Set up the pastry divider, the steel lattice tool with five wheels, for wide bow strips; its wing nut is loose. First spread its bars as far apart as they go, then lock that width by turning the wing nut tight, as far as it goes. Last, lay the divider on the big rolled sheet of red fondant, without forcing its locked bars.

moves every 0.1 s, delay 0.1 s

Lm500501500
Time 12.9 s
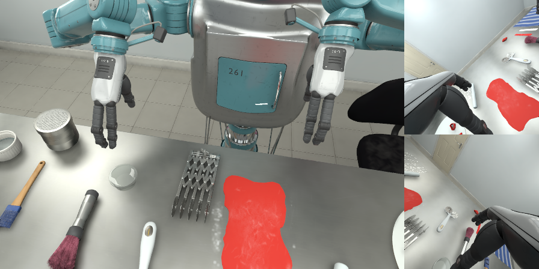C547 R457602351500600500481500402096t515488623i521606624m504606625e412586419 L551595349500600500519500598096t515512623i521394624m504394625e627563369

L495504500500504500500t500494501i500506501m500506500
L487510500499509499500t500489501i500511501m500512500
L479516500498514499500t500488501i500512501m500512500
L475520500498517499500t500487500i500512500m500512500
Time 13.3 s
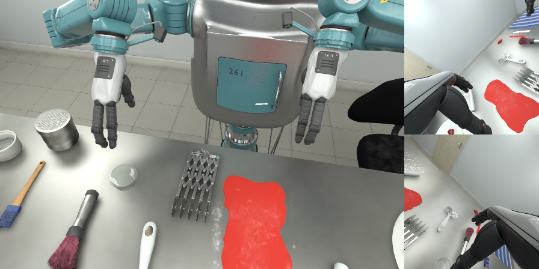C547 R457602351500600500481500402096t515488623i521606624m504606625e412586419 L548598349501600499527501596086t515504624i521404626m504403625e626565368

L474521500498518499500t500488500i500511500m500512500
L474521500498519499500t500488500i500511500m500512500
L474521500498519499500t500488500i500511500m500512500
L474522499498518499500t500489500i500511500m500512500
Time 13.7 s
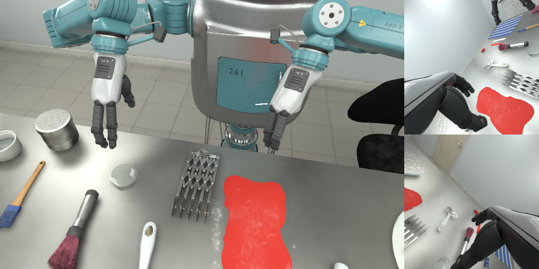C547 R457602351500600500481500402096t515488623i521606624m504606625e412586419 L536607349502600496552502585056t515489624i521418626m504418625e621570364

L474522499497518499500t500490500i500512500m500512500
L474521500497519499500t500491500i500506500m500505500e488513493
L474521500498519499500t500498500i500505500m500505500e487511494
L474522500498518499500t500497500
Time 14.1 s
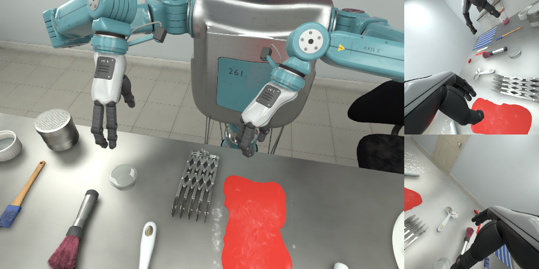C547 R457602351500600500481500402096t515488623i521606624m504606625e412586419 L527615349503600492571504570034t515478625i521429626m504429625e615576360

L475522500498518499500t500497499i500504499
L475522500498519499500t501489498i500508498m500504499
L475522500498519500500t500498500i500502500m500501500
L475523500498518500500t500501501i500498501m500499500
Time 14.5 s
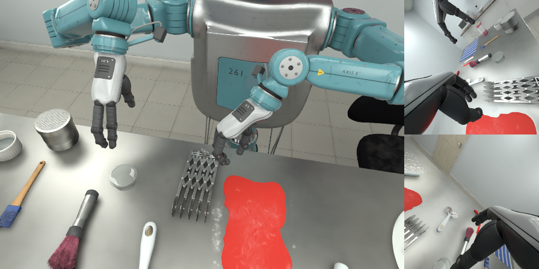C547 R457602351500600500481500402096t515488623i521606624m504606625e412586419 L516624349503599488588503548025t516473624i521434625m504433625e609582358

L475523499498518499500t499504501i500496501
L475522500498519499500
L475522500498519499500i500499500
L476523500498518499500
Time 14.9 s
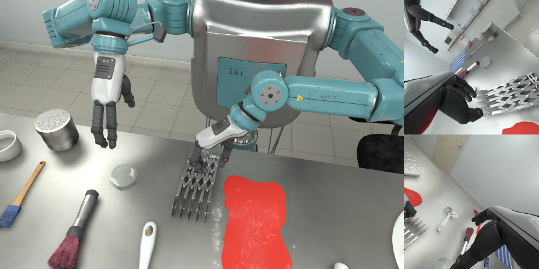C547 R457602351500600500481500402096t515488623i521606624m504606625e412586419 L503635348500599485598502518027t515474624i521432626m504432625e601588356

L477524500497518499500e479512500
L478524500497518499500
L482522500498516499500
L487520500498514500500
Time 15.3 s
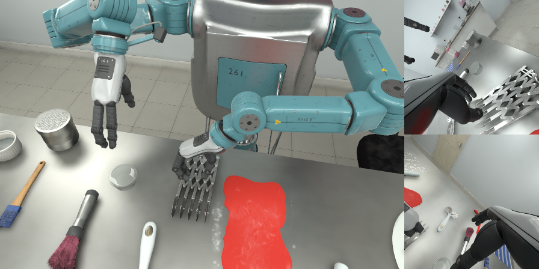C547 R457602351500600500481500402096t515488623i521606624m504606625e412586419 L494645348498598482600500492027t515474624i521432626m504432625e591594356

L492514500499509500500
hold
hold
L500500500
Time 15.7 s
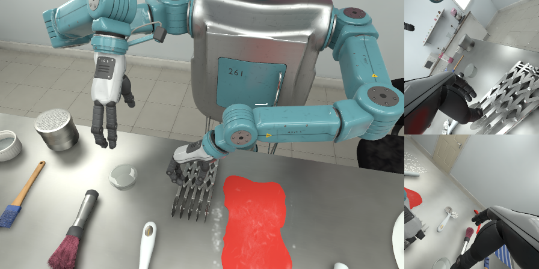C547 R457602351500600500481500402096t515488623i521606624m504606625e412586419 L491650348497598481598500481027t515474624i521432626m504432625e587599357

hold
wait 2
L500507496
L500514493
L500518494
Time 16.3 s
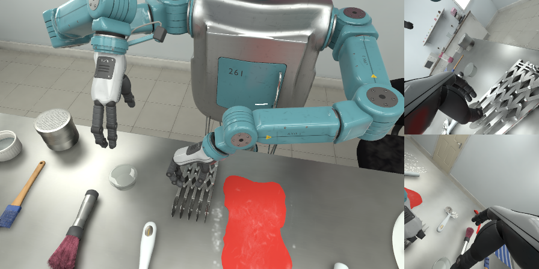C547 R457602351500600500481500402096t515488623i521606624m504606625e412586419 L491652347497598481598500482027t515474624i521432626m504432625e587599357

L500518496
L500516498
L500515500
L500512500
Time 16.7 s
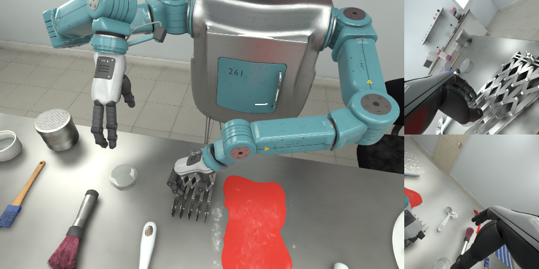C547 R457602351500600500481500402096t515488623i521606624m504606625e412586419 L491659345497598481598500482027t515474624i521432626m504432625e586604357

L500510500t500503500i500497500m500498500
L500506500t500508500i500492500m500492500
L500504500t500516500i500485500m500487500
L499505500t500524499i500477499m500480500
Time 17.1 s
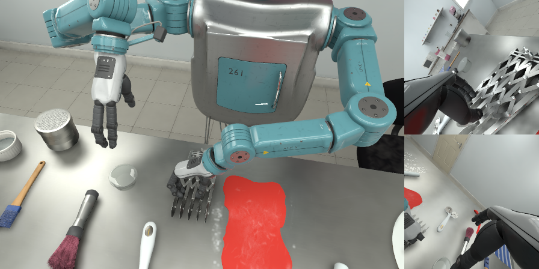C547 R457601351500600500481500402096t515488623i521606624m504606625e412586419 L490662346496598481598500481032t515476624i521429625m504428625e586606358

L499506500t501530498i500473498m500475499
L500506499t501528498i500476498m500478499
L500506499t501522497i500483498m500484499
L499505500t501519497m500487499
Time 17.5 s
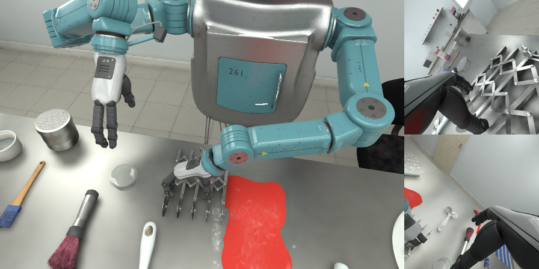C547 R457601351500600500481500402096t515488623i521606624m504606625e412586419 L490663346496598481598500482072t516495624i521407625m504408624e585607358

Lt500520496
L498505500t500521496i501487497
hold
L498505500
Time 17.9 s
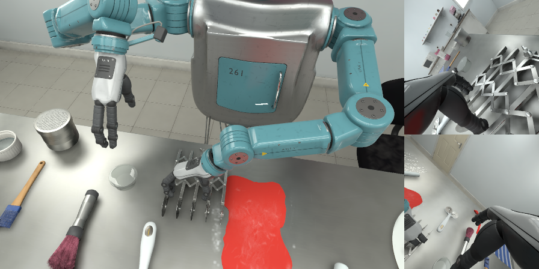C547 R457601351500600500481500402096t515488623i521606624m504606625e412586419 L490663346496598481598501482072t515495625i521408625m504408624e585607358

L498505501t501522495m500487500
L498506501i500487498
Lt502521495m500486500
L498505501t502519495
Lt503517495
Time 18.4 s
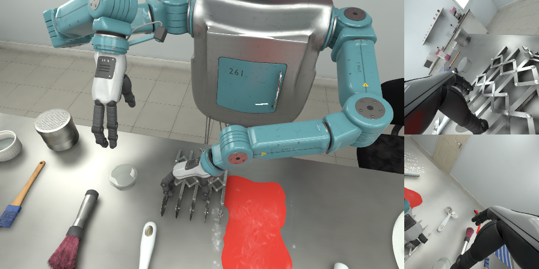C547 R457601351500600500481500402096t515488623i521606624m504606625e412586419 L489663346495598481598501481072t515496624i521408626m504409625e585607358

Lt502512498i500492498m500492500
Lt501503501i500501500m500499500
Lt500496502i500506500m500503500
hold
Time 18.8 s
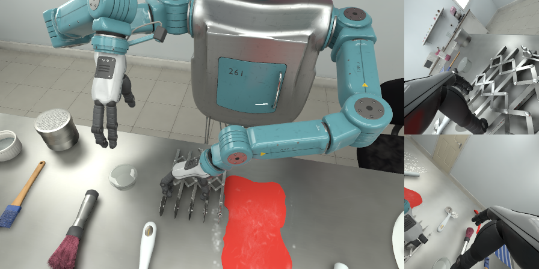C547 R457601351500600500481500402096t515488623i521606624m504606625e412586419 L489663346495598481598501481072t515495624i521407625m504408625e584607358

Lt500498500i500504500
Lt500507500i500496500m500496501
L499501500
Lm500495501e498496500
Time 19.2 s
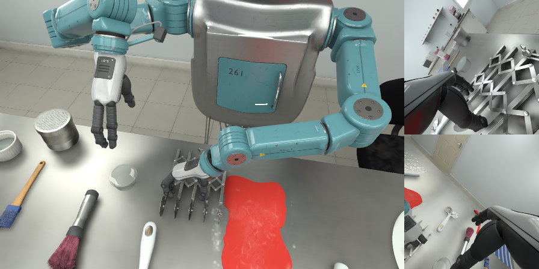C547 R457601351500600500481500402096t515488623i521606624m504606625e412586419 L489664346496598481598500482067t515493625i521411626m504411625e584607358

Lt500506499m500493500
Lt500506499
Lt500507499m500492500
L500501500t500500499i500504500m500504500
L500499500t500494500i500510500m500511500
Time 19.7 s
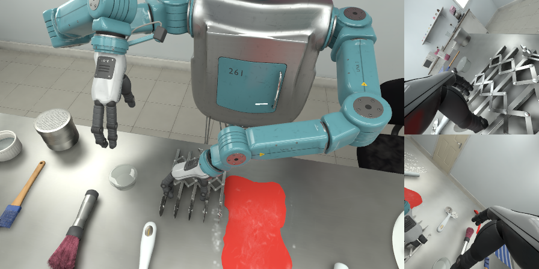C547 R457601351500600500481500402096t515488623i521606624m504606625e412586419 L489664346496598481598501482070t515494625i521408626m504412626e584606358

L500496500t500491500i500511500m500512500
L500491500t500489500i500511500m500512500
L501487502t500491500i500511500m500513500
L502483504t500491500i500512500m500512500
